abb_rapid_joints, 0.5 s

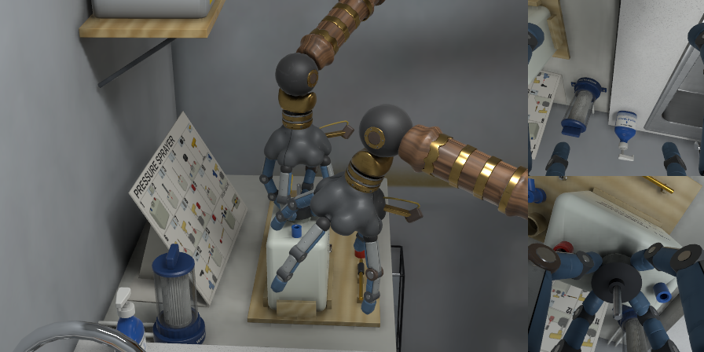R joints -18 80 -112 62 91 -65 -15, 586 299 214, 0 0 -100, -11 99 0, 51, tips 0 -35 178, 36 0 178, 0 36 178, -34 0 178. L joints -49 -51 69 132 44 -81 -10, 403 543 268, 36 5 -93, -91 23 -34, 195, tips 0 110 179, 110 0 179, 0 -110 179, -110 0 179. Torso joints 636. Base. Camera -191 1672 1084, 47 -76 -45, -86 -52 -3
T_ROB_R: MoveAbsJ [-17.9,79.8,-112.4,61.8,91.2,-65.3,-14.8], vmax, fine, tool0;
T_ROB_R: g_MoveTo 51.3;
T_ROB_R: Set_thumb [0.0,-35.3,178.4];
T_ROB_R: Set_index [36.5,0.0,178.1];
T_ROB_R: Set_middle [-0.3,35.6,178.1];
T_ROB_R: Set_ring [-34.4,0.2,178.0];
T_ROB_L: MoveAbsJ [-48.5,-50.7,69.1,132.1,43.9,-81.4,-9.7], vmax, fine, tool0;
T_ROB_L: g_MoveTo 195.4;
T_ROB_L: Set_thumb [0.0,109.8,178.8];
T_ROB_L: Set_index [109.8,0.0,178.8];
T_ROB_L: Set_middle [0.0,-109.8,178.8];
T_ROB_L: Set_ring [-109.8,0.0,178.8];
Set_torso [636.4];
Set_base [0.0,0.0,0.0];

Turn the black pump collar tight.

T_ROB_R: MoveAbsJ [-18.0,80.1,-113.1,61.6,92.1,-64.6,38.4], vmax, fine, tool0;
T_ROB_R: g_MoveTo 36.5;
T_ROB_R: Set_thumb [0.0,-20.5,171.9];
T_ROB_R: Set_index [15.3,0.0,168.8];
T_ROB_R: Set_middle [0.2,14.2,168.6];
T_ROB_R: Set_ring [-14.6,-0.3,168.8];
T_ROB_L: MoveAbsJ [-48.5,-50.7,69.1,132.0,43.8,-81.3,-9.8], vmax, fine, tool0;
T_ROB_L: Set_index [109.9,0.0,178.8];
T_ROB_L: Set_ring [-109.9,0.0,178.8];
